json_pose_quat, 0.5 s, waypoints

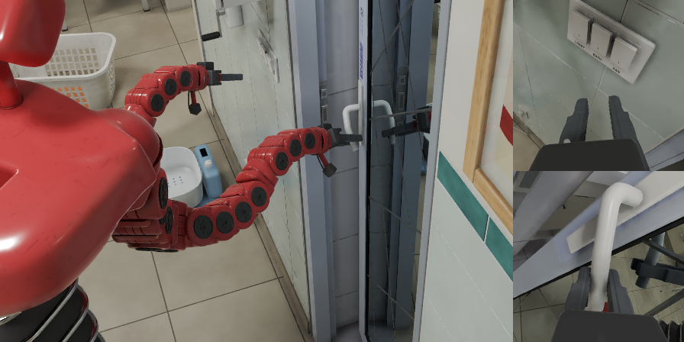R 817 -309 1032, 80 -30 -53, 12 -78 62, 17. L 825 46 1138, 84 -20 -51, -6 -96 29, 22. Camera -573 -894 2352, 61 40 -68, 47 -88 -9
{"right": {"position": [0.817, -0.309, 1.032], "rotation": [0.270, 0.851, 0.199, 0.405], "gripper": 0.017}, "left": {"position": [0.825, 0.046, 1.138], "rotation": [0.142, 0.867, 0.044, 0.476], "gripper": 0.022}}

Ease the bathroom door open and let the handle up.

{"right": {"position": [0.849, -0.362, 1.060], "rotation": [0.320, 0.858, 0.268, 0.299], "gripper": 0.001}, "left": {"position": [0.820, 0.052, 1.137], "rotation": [0.139, 0.868, 0.048, 0.474], "gripper": 0.080}}
